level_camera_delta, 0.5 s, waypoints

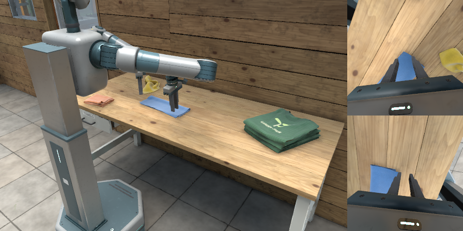R -16 756 1513, 5 100 7, -58 9 -81, 28. L -253 751 1783, 0 100 0, -11 0 99, 46. Base. Camera 1648, -1 47 88, 100 3 0

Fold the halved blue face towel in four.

R500500500 L534531534491428495503 B500500500
